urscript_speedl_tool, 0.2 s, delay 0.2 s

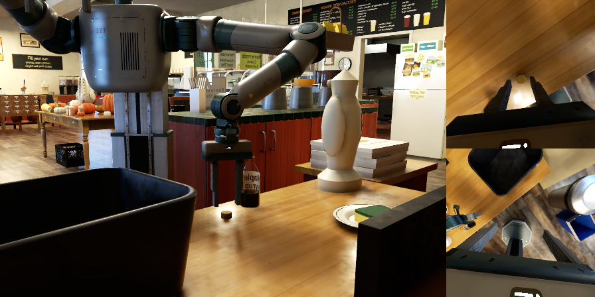R -389 -188 920, 0 100 0, -100 0 8, 128. L 10 307 985, 0 100 0, -97 0 -26, 52. Camera 1115, 0 16 99, 100 0 0

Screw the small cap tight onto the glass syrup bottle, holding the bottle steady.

speedl(in_tool([0.000, 0.000, 0.000, 0.00, 0.00, 0.00]), a=5) # right
rq_move(0) # right
speedl(in_tool([0.002, 0.001, 0.041, 0.00, 0.00, 0.00]), a=5) # left
rq_move(152) # left
